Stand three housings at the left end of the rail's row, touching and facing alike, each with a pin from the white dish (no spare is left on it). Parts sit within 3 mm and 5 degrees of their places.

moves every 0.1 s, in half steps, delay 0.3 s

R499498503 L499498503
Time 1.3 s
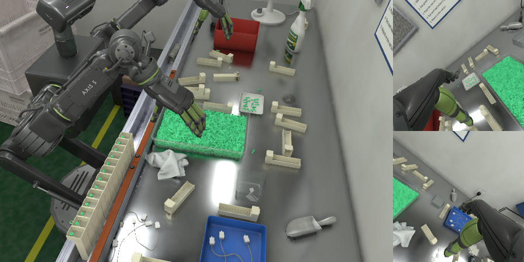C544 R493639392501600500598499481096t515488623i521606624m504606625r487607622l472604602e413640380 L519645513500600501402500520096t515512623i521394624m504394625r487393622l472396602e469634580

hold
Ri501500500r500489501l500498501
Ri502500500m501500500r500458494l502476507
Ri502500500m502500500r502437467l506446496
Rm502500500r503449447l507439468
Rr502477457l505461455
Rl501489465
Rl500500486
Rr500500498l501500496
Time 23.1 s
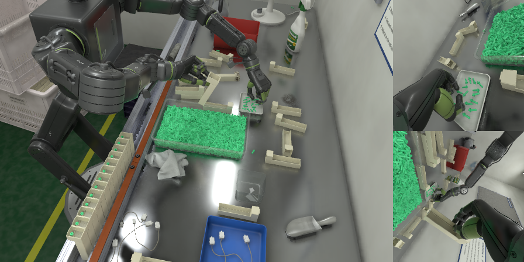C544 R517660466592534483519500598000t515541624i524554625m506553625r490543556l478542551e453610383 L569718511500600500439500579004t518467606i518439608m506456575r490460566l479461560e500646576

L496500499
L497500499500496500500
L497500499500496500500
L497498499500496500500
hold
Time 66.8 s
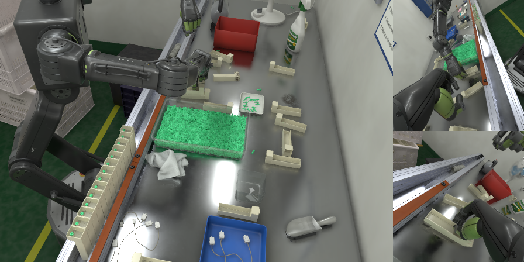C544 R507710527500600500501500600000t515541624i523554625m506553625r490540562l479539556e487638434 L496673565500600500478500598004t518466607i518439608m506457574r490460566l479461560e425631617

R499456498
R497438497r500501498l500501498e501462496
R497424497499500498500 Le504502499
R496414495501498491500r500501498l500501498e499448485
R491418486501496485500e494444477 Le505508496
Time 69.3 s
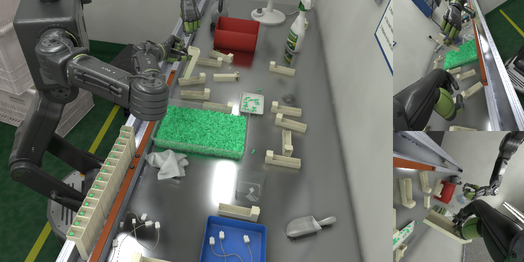C544 R501662507592534521478500598000t515541624i524553625m506553625r490543556l478542551e475629400 L496673565500600500478500598004t518466607i518439608m506457574r490460566l479461560e425631617

B537489435
B539488432
B539488432
B536489437
B531490445
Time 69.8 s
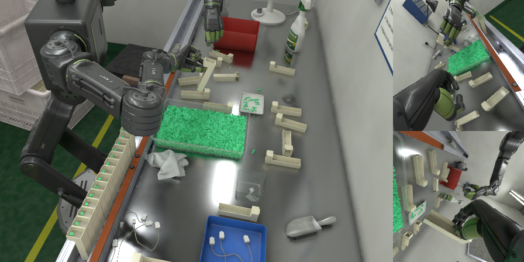C544 R517662485594534504496500600000t515541624i524553625m506553625r490543556l478542551e472629384 L522673543500600500496500600004t518466607i518439608m506457574r490460566l479461560e462631607

B524493457
B516496472
B507498488
hold
hold
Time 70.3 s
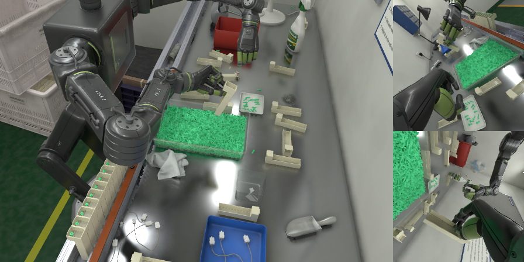C544 R530662456593534485517500599000t515541624i524553625m506553625r490543556l478542551e465629365 L548673511500600500517500599004t518466607i518439608m506457574r490460566l479461560e504631585

hold
hold
hold
hold
hold
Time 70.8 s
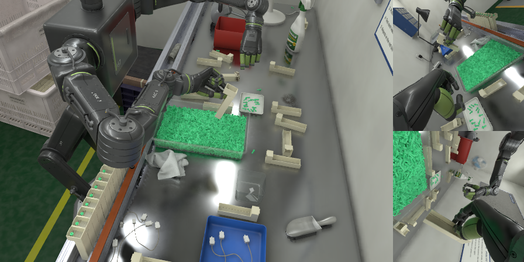C544 R531661451592533481520500598000t515541624i524553625m506553625r490543556l478542551e464629364 L550672506500600500520500598004t518466607i518439608m506457574r490460566l479461560e507631583

hold
hold
L502524506
L507552513
L509578518
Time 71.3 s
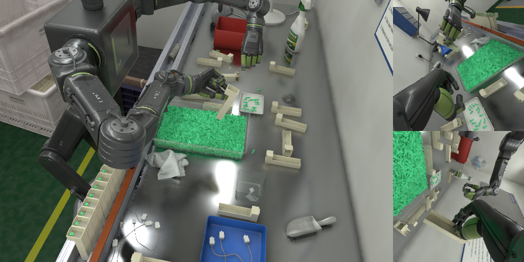C544 R532662451592534481520500598000t515541624i524553625m506553625r490543556l478542551e464629364 L551673505500600500520500598004t518466607i518439608m506457574r490460566l479461560e508631582

L512592523
L513600525500498500500e494540500
L512598523e498536494
L512594521e499536490
L511586519e500536487
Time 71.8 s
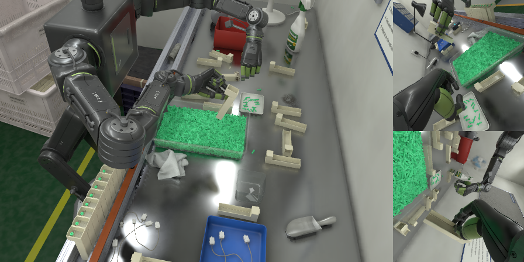C544 R532662451592534481520500598000t515541624i524553625m506553625r490543556l478542551e464629364 L553689509500600500520500598004t518466607i518439608m506457574r490460566l479461560e507638583

L508568516
L504548511
L502520506
L498504501
hold
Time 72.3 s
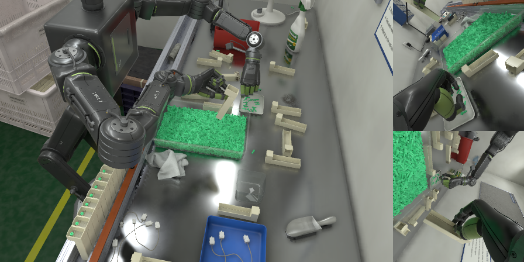C544 R532662451592534481520500598000t515541624i524553625m506553625r490543556l478542551e464629364 L556712514499600500519500598004t518466607i518439608m506457574r490460566l479461560e506648581

hold
hold
Rt502511496i498493497m499494497
hold
L499496498
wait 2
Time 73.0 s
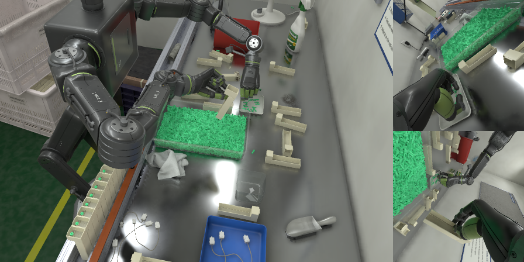C544 R532662451592534481520500598000t515541624i524553625m506553625r490543556l478542551e464629364 L557717515500600500519500598004t518466607i518439608m506457574r490460566l479461560e506650580

hold
L497500499
L498504501
L498508501499498498500
L498510501
L496510501
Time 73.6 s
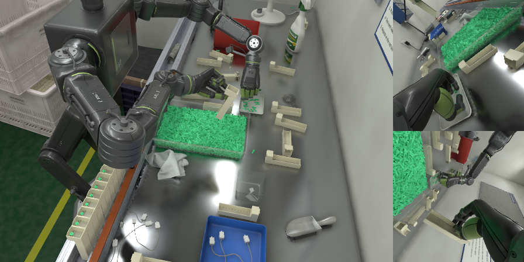C544 R532662451592534481520500598000t515540624i523552625m506553625r490543556l478542551e464629364 L557717515500600500519500598004t518466607i518439608m506457574r490460566l479461560e506650580

L498508501
L498508501
L497508499
L497508499
L497506499
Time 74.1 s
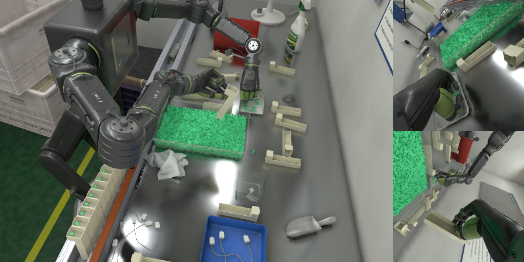C544 R532662451592534481520500598000t515540624i523552625m506553625r490543556l478542551e464629364 L557720516500600500519500598004t518466607i518439608m506457574r490460566l479461560e506651580

L498504501
Rt501511496 L498504501
L498504501
L498504501
L498498501
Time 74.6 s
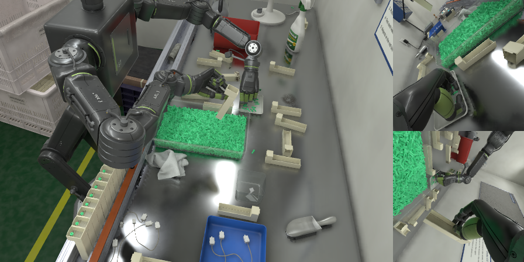C544 R532662451592534481520500598000t515540624i523552625m506553625r490543556l478542551e464629364 L557722516500600500519500598004t518466607i518439608m506457574r490460566l479461560e506652579

Lt499501500
hold
hold
Li499500500
hold
L499498498502502499500
